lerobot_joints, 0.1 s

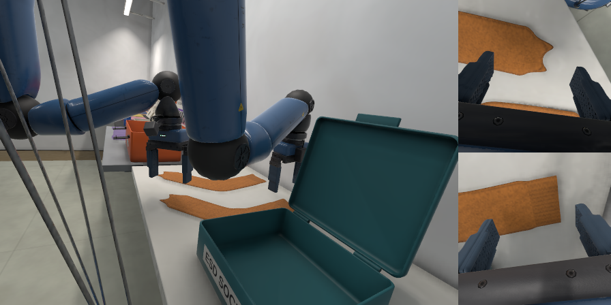R joints 10 8 105 -1 -110 106, 480 -288 78, 6 -3 -100, 89 -44 6, 94. L joints -47 -6 121 2 -111 55, 293 -22 78, 3 -9 -100, -12 99 -9, 94. Torso joints 679. Base. Camera -133 -395 286, 87 43 -23, 46 -88 13
{"right_j1.pos": 9.8, "right_j2.pos": 8.1, "right_j3.pos": 105.1, "right_j4.pos": -1.1, "right_j5.pos": -109.8, "right_j6.pos": 106.3, "right_grip.pos": 100, "left_j1.pos": -46.6, "left_j2.pos": -5.9, "left_j3.pos": 121.2, "left_j4.pos": 2.4, "left_j5.pos": -110.6, "left_j6.pos": 54.6, "left_grip.pos": 100, "t1.pos": 678.7, "forward.pos": 0.0, "left.pos": 0.0, "turn_left.pos": 0.0}

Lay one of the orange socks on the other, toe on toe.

{"right_j1.pos": 11.4, "right_j2.pos": 10.7, "right_j3.pos": 96.8, "right_j4.pos": -0.3, "right_j5.pos": -106.9, "right_j6.pos": 105.0, "right_grip.pos": 57, "left_j1.pos": -47.8, "left_j2.pos": -2.2, "left_j3.pos": 112.3, "left_j4.pos": 0.1, "left_j5.pos": -109.5, "left_j6.pos": 54.5, "left_grip.pos": 57, "t1.pos": 678.7, "forward.pos": 0.1, "left.pos": -0.3, "turn_left.pos": 0.0}
